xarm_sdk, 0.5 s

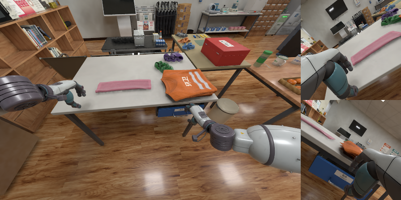R 558 -293 788, 46 1 -89, 89 2 46, 47, tips 21 24 153, 30 92 154, 6 92 154. L 622 339 943, 17 0 -99, -99 0 -17, 53, tips 22 -21 153, 30 -94 155, 6 -94 154. Base. Head -6 49. Camera 225 -8 1351, 66 -6 -75, -10 -100 0
right.set_servo_cartesian([558.3, -293.1, 788.2, 152.9, 0.0, 91.3])
right.set_gripper_position(337)
right.move_thumb(21.3, 24.2, 153.0)
right.move_index(29.7, 91.8, 154.4)
right.move_middle(5.9, 91.8, 154.4)
left.set_servo_cartesian([622.1, 338.9, 942.7, -170.3, -0.1, -90.2])
left.set_gripper_position(375)
left.move_thumb(21.6, -21.4, 153.1)
left.move_index(29.9, -94.3, 154.6)
left.move_middle(5.9, -94.4, 154.2)
base.move(0.0, 0.0, 0.0)
head.move(-5.6, 48.8)

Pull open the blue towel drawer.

right.set_servo_cartesian([561.4, -294.4, 731.2, 137.9, -0.1, 90.3])
right.move_thumb(21.4, 23.9, 153.0)
right.move_index(29.8, 91.9, 154.4)
right.move_middle(5.8, 91.5, 154.4)
left.set_servo_cartesian([622.2, 338.8, 942.3, -170.4, 0.0, -90.2])
left.move_thumb(21.8, -21.1, 153.3)
left.move_index(29.5, -95.0, 154.1)
base.move(0.1, 0.0, 0.0)
head.move(-5.7, 48.8)
